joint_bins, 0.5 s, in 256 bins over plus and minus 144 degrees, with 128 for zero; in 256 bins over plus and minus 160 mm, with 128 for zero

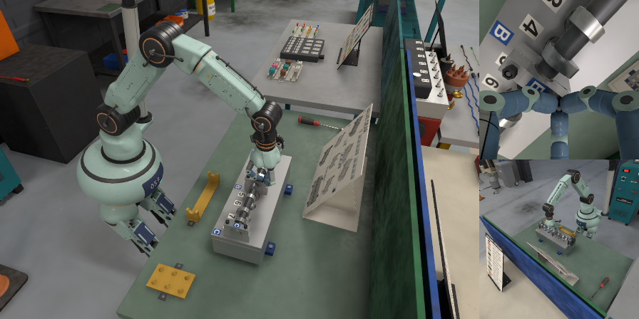R joints 3 27 90 1 55 -15, 522 -27 175, 0 0 -100, 98 20 0, 5, tips 0 -11 132, 9 5 132, -9 6 132. Torso joints 266. Base. Camera 714 -770 945, -26 70 -66, 94 33 -2

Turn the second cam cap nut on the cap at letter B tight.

128 128 128 128 128 185 0 128 128 128 128 128 128 128 128 128 128 128 128 128
